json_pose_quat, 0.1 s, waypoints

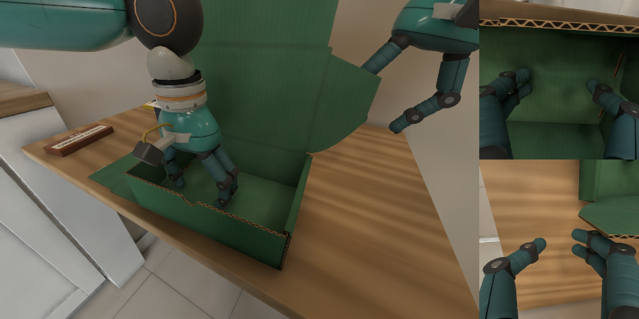R 487 -130 138, -1 18 -98, 23 96 17, 33, tips 0 -26 146, 12 24 146, -12 25 146. L 404 132 19, 2 -1 -100, 23 97 -1, 72, tips 0 46 146, 12 -44 146, -12 -44 146. Base. Head 12 35. Camera 193 18 240, 80 17 -57, 21 -98 0
{"right": {"position": [0.487, -0.130, 0.138], "rotation": [0.017, -0.113, -0.989, -0.090], "gripper": 0.033, "thumb": [0.000, -0.026, 0.146], "index": [0.012, 0.024, 0.146], "middle": [-0.012, 0.025, 0.146]}, "left": {"position": [0.404, 0.132, 0.019], "rotation": [0.009, 0.117, 0.993, -0.005], "gripper": 0.072, "thumb": [0.000, 0.046, 0.146], "index": [0.012, -0.044, 0.146], "middle": [-0.012, -0.044, 0.146]}, "base": [0.000, 0.000, 0.000], "head": [0.208, 0.610]}

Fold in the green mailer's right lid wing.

{"right": {"position": [0.491, -0.107, 0.137], "rotation": [0.032, -0.111, -0.989, -0.091], "gripper": 0.032, "thumb": [0.000, -0.026, 0.145], "middle": [-0.012, 0.025, 0.145]}, "left": {"position": [0.403, 0.133, 0.008], "rotation": [0.008, 0.116, 0.993, -0.002], "index": [0.012, -0.045, 0.146]}, "head": [0.205, 0.603]}
